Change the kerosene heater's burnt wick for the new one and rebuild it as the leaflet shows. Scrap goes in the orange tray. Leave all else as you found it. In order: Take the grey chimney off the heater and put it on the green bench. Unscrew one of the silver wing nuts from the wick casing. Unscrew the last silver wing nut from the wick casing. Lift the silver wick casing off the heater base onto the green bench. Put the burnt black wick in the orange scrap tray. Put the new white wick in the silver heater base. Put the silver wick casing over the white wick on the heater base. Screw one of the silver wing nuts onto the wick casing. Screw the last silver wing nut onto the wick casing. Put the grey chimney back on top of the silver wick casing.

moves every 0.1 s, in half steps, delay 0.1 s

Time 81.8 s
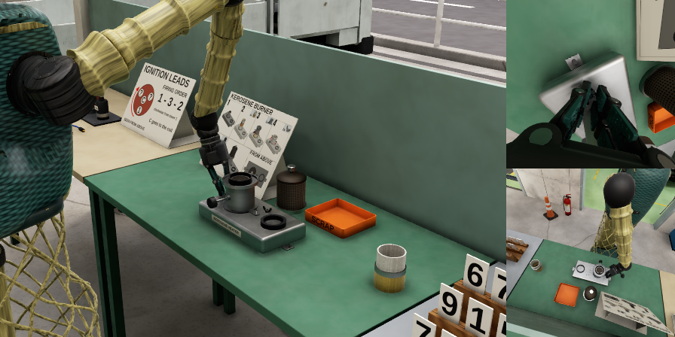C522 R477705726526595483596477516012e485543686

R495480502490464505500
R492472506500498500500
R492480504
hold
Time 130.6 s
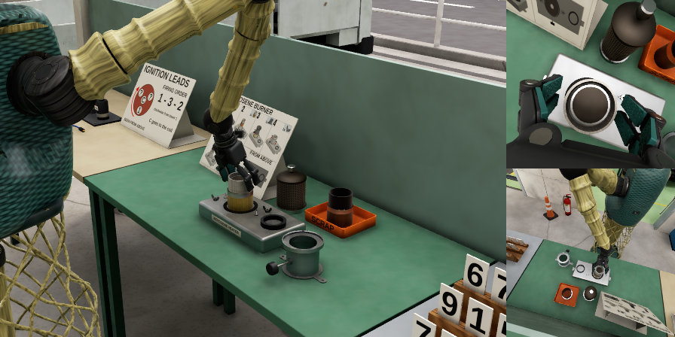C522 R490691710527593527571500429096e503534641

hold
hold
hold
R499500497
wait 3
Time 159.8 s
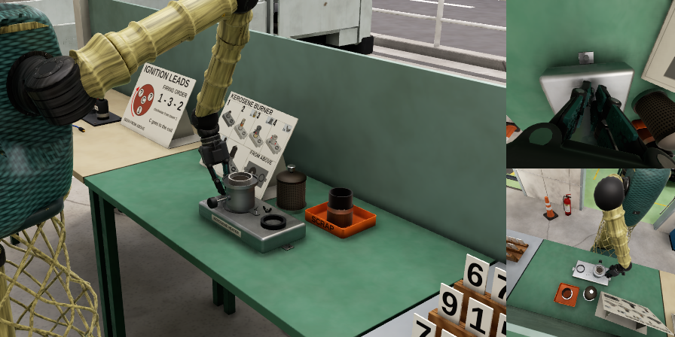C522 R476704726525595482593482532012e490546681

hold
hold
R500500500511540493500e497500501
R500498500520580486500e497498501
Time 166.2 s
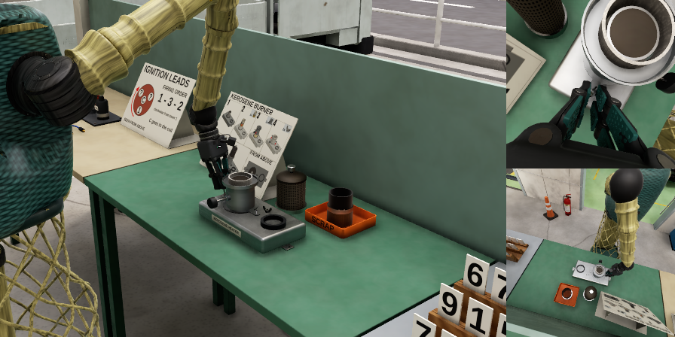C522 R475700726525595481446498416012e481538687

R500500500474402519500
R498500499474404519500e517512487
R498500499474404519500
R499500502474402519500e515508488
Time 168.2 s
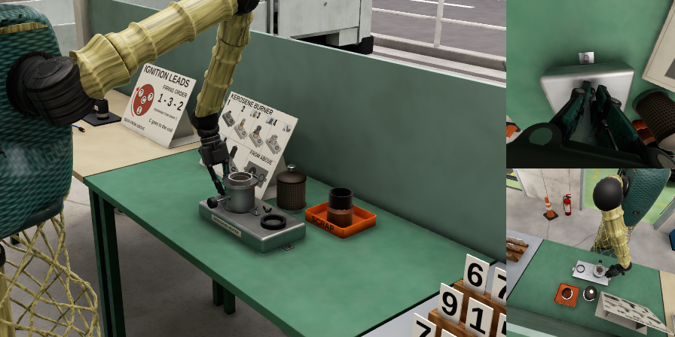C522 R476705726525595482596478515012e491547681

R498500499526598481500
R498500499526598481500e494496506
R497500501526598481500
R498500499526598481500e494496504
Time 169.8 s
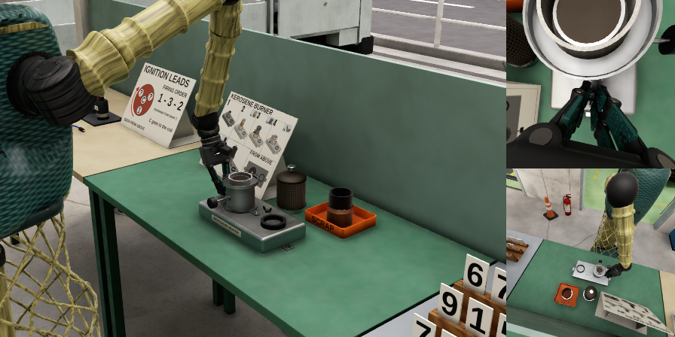C522 R476705726524595482407518469012e482541688

R498500499526598481500e480490516
R497500501526600481500
R499500502526600481500e474490519
R499500502526602481500
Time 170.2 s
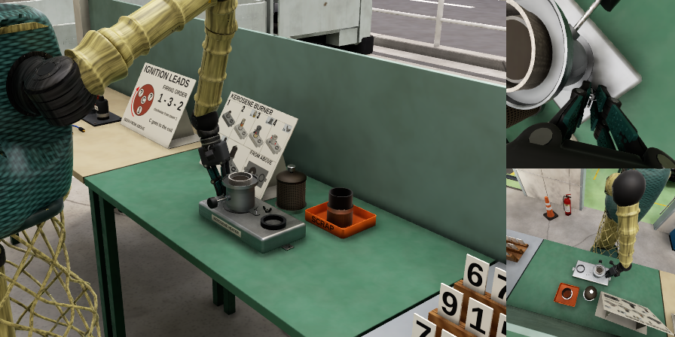C522 R476705725525595482415530542012e478539692

R498500499527602482500e469488523
R497500501528602480500
R499500502526604479500e460488531
R499498502526604479500
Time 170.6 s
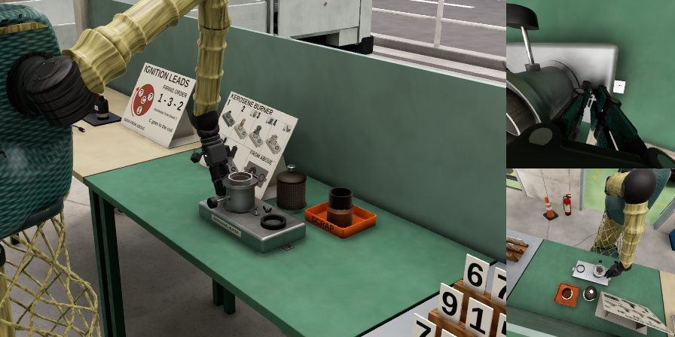C522 R476705725524595482473525593012e470536697

R500500500527602482500e451488532
R499500502527598482500e448490533
R499500502520582484500
R500500500515564486500e459496526
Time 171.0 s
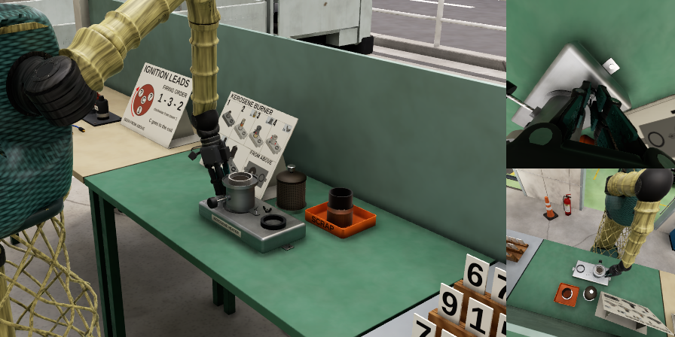C522 R476705726524595482548505588012e460534704

R500500500515556488500e455496527
R499500497514556490500e416496547
R498498499517560489500e385502562
R497498503517564487500
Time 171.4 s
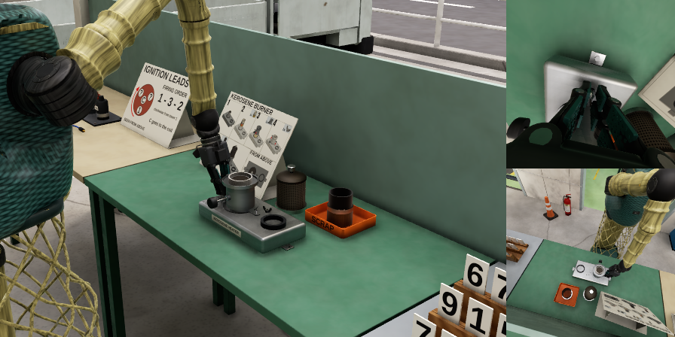C522 R476705725524595481582491557012e448533712

R497492503515556488500e412508541
R497480503506526494500e443492518
R494472504500498500500e471480498
R494482504
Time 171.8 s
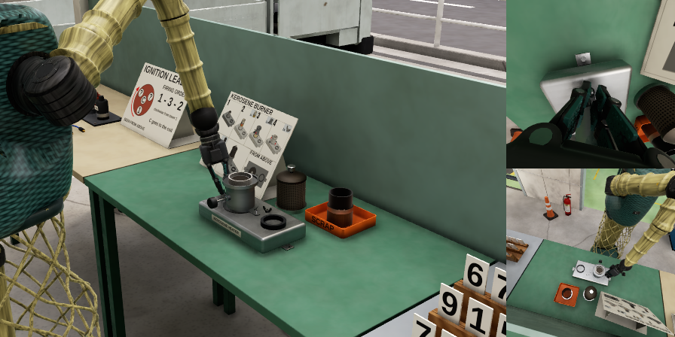C522 R476702726525595482595480524012e429532719

hold
hold
R500500500
R498500499495486502500
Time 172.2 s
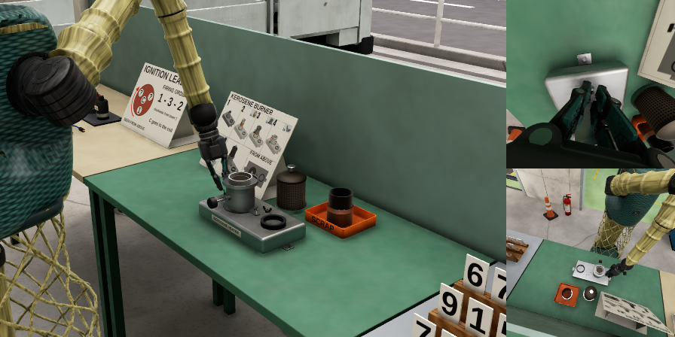C522 R475701726525595482595481526012e428531719

R498500499486448510500
R500500500478416516500
R503500499474402519500e555492475
R500500500472398520500
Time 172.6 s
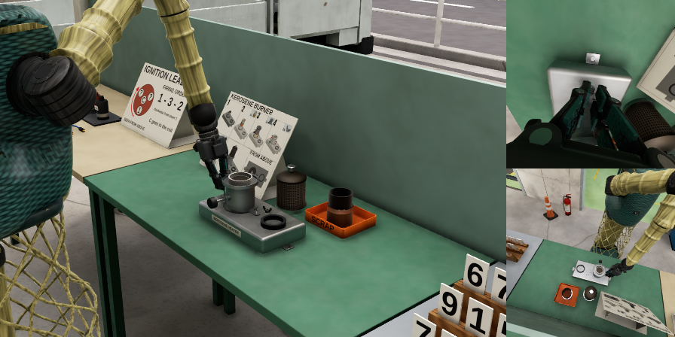C522 R475701726525595482581490558012e432530717

R500500500473398518500e567494466
R498500499474400519500
R500498500474400521500
R500500500474400521500
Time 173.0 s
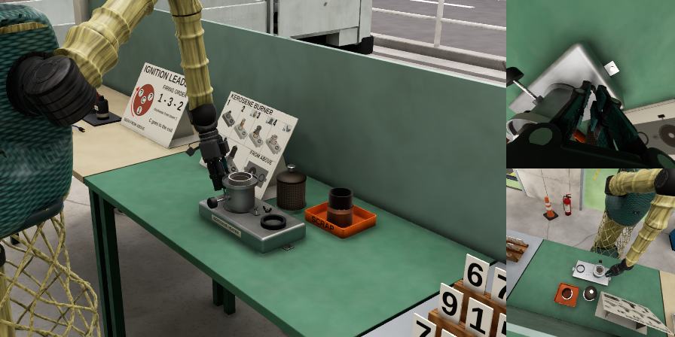C522 R475701726525595482508517598012e450529708

R500500500474398519500e569508460
R500500500474398519500
R500500500473400518500
R498500499472400520500e557516463
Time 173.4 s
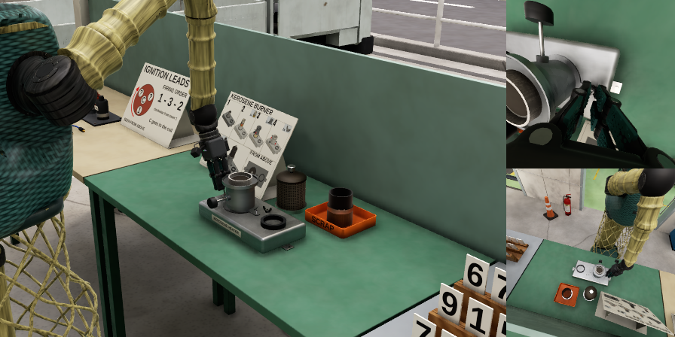C522 R475701726525595482436530571012e463531700

R497500501474398521500
R500500500474398519500e548516466
R500500500474400519500
R500500500473400518500
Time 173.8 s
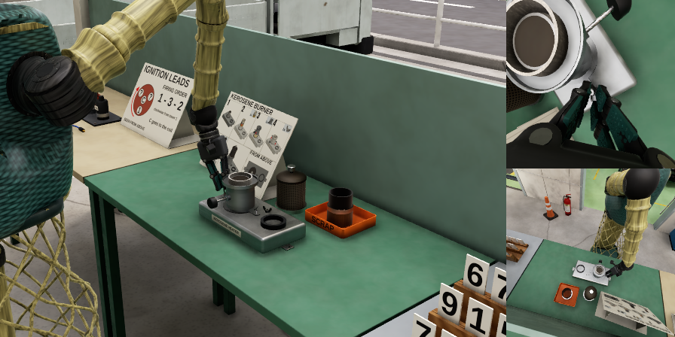C522 R475701726525595482404527511012e472534694

R500500500472398520500e534516476
R497500501474398521500
R500500500474398519500e531516477
R500500500474398519500
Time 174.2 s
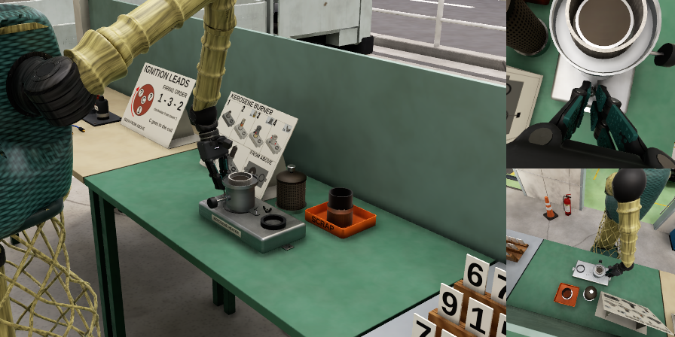C522 R475701726524595481422508438012e479537689

R500500500474402519500
R498500499474402519500e520512484
R498500499474402519500
R500500500474404519500e517512487
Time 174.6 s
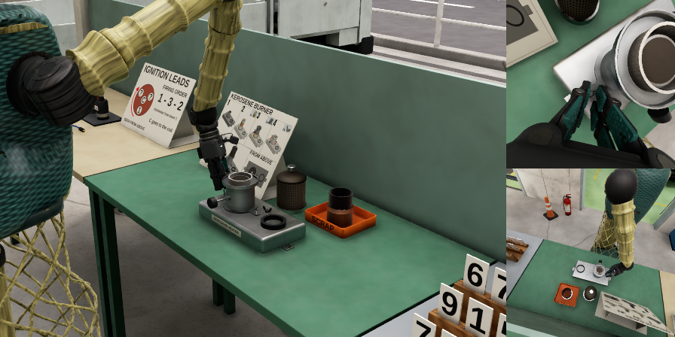C522 R475701726525595482486485402012e484539685

R500500500474404519500
R499500502474404519500e515510486
R499498502474402519500
R500498500474402519500e512508489
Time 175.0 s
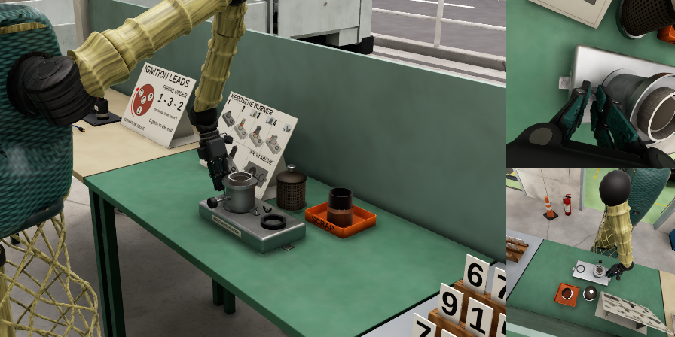C522 R475701726524595481555471422012e487542683

R498500499474404519500
R498502499476404519500e512510489
R500500500476402519500e513508487
R500498500475404517500e512508489
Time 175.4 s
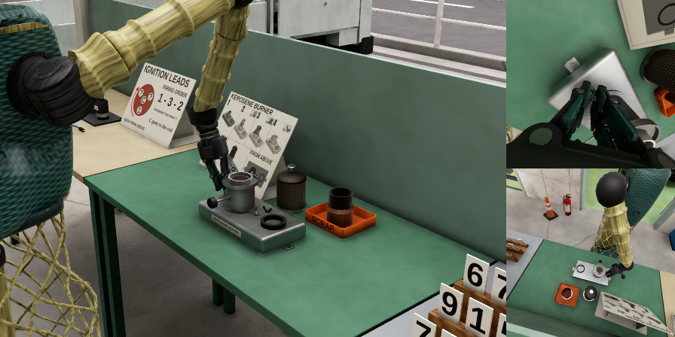C522 R475701726524595481595473485012e489543681

R501508498481428512500
R506526496492466506500
R506526496
hold
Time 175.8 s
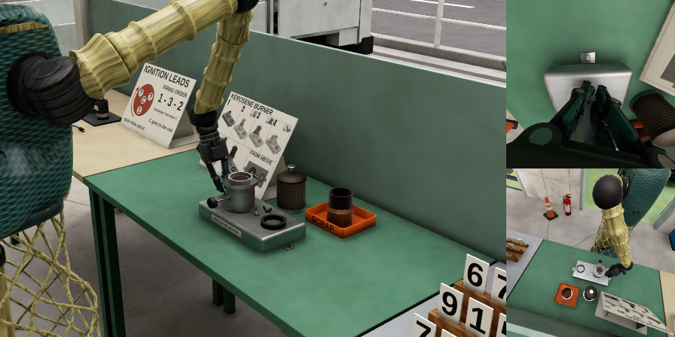C522 R476703726525595482592483537012e491546680

R500502500
hold
hold
R500498500506526496500
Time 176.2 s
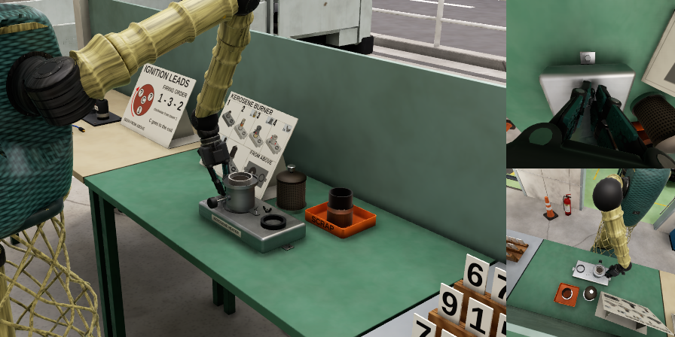C522 R476705725525595482592483537012e491547681

R500498500517566489500e497498501
R497500501523590483500e497496503
R498500499526598481500
R498500499526600481500e494496504
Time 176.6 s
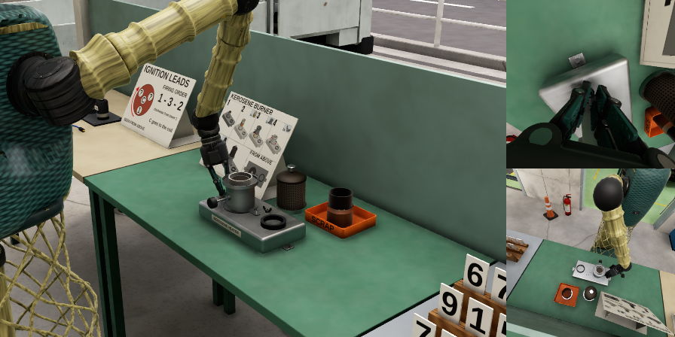C522 R477705726525595481597474496012e491547681

R498500499526600481500
R498500499526598481500e494496506
R497500501526598481500e496496505
R497500501527598482500
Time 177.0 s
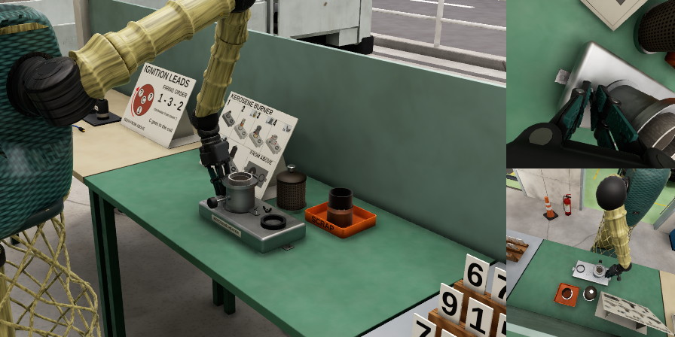C522 R476705725524595481563470428012e489545682

R499502502526600479500e490494509
R499500502526600481500
R499500502526598481500e491494507
R499500502526598481500
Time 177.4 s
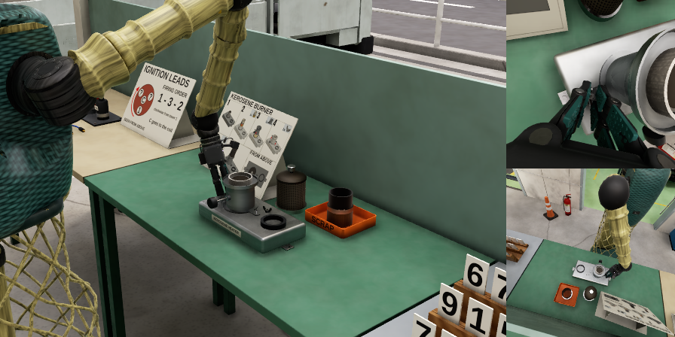C522 R476705725524595481484485402012e487544684

R500500500526600481500e488492511
R500500500526598479500e489492509
R500500500526598479500
R498500499526600481500e485490514
